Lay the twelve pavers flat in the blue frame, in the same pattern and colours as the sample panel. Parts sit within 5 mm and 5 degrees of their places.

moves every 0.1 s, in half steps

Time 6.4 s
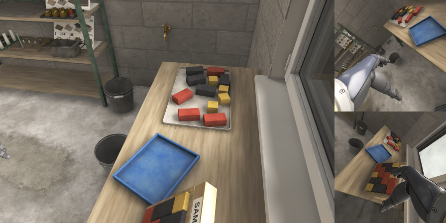C541 R467613271500600500535500594096t515488623i521606624m504606625r487607622l472604602e427621212 L377623337500600500466500406096t515512623i521394624m504394625r487393622l472396602e323622273

R497498499 L497498499
B501501498
B504504494
L497500499 B507509489
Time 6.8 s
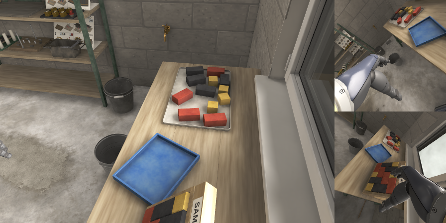C541 R467613270500600500536500593096t515488623i521606624m504606625r487607622l472604602e426621212 L378623338500600500465500406096t515512623i521394624m504394625r487393622l472396602e323622274

B511514483
B515518477
B518521472
B521525467
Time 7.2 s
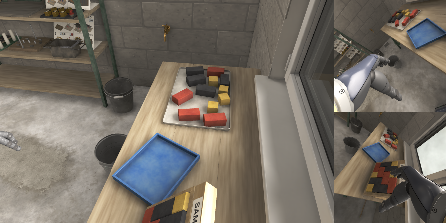C541 R464613272500600500543500590096t515488623i521606624m504606625r487607622l472604602e421621216 L381623346500600500458500409096t515512623i521394624m504394625r487393622l472396602e322622285

R499500498 B525529462
B529532457
B531535453
B534538449
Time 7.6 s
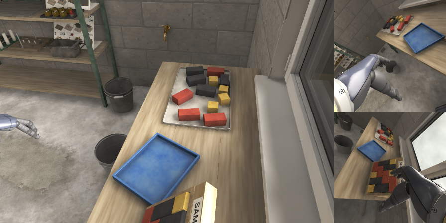C541 R461613273500600500555500584096t515488623i521606624m504606625r487607622l472604602e411621224 L389623358500600500445500416096t515512623i521394624m504394625r487393622l472396602e322622305

B537541445
B539543442
B541545439
B544547435
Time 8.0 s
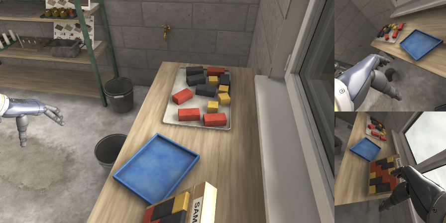C541 R458613277500600500569500572096t515488623i521606624m504606625r487607622l472604602e399621237 L402623373500600500431500428096t515512623i521394624m504394625r487393622l472396602e326622333

B545549433
B546551431
B547552430
B549552429
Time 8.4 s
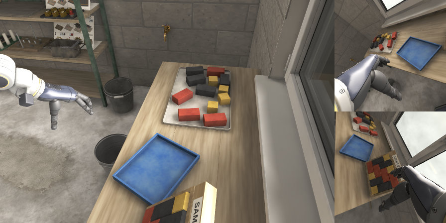C541 R454613281500600500583500555096t515488623i521606624m504606625r487607622l472604602e388621254 L421623388500600500417500445096t515512623i521394624m504394625r487393622l472396602e338622364

B549552429
B549552428
B548552428
B548552429
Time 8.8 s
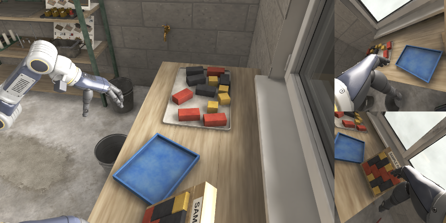C541 R452613287500600500594500535096t515488623i521606624m504606625r487607622l472604602e382621275 L443623398500600500406500465096t515512623i521394624m504394625r487393622l472396602e357622393

B547551431
B546550432
B544548434
B543547437
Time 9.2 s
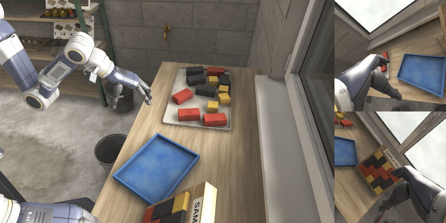C541 R451613291500600500599500517096t515488623i521606624m504606625r487607622l472604602e380621296 L463623402500600500402500482096t515512623i521394624m504394625r487393622l472396602e381622417

B541545440
B538542442
B535539446
B533537450
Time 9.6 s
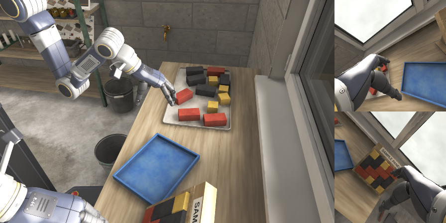C541 R450613297500600500600500497096t515488623i521606624m504606625r487607622l472604602e381621313 L485623403500600500400500502096t515512623i521394624m504394625r487393622l472396602e404622432

B530534455
B527531459
B524527464
B520524469
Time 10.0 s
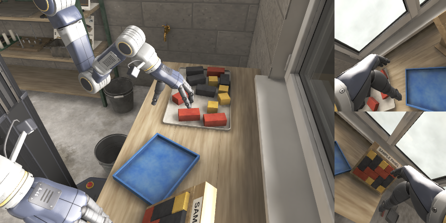C541 R451613299500600500599500486096t515488623i521606624m504606625r487607622l472604602e385621325 L497623401500600500401500514096t515512623i521394624m504394625r487393622l472396602e423622440

B517520474
B513515479
B509511485
B506507491
